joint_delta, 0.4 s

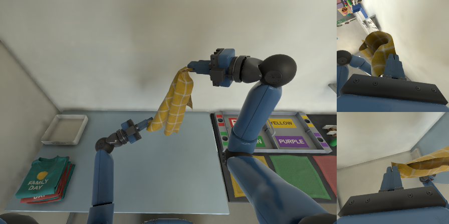R joints 6 38 134 59 -103 -98, 536 -79 693, 54 78 -30, -17 -25 -95, 3. L joints 9 -2 104 97 -69 -111, 521 77 424, 47 -86 18, 72 49 49, 2. Torso joints 834. Base. Head 0 50. Camera 108 0 976, 64 0 -77, 0 -100 0

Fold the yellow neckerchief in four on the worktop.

R538471509505508483497 L524503623377501551498 B500500500 E500500
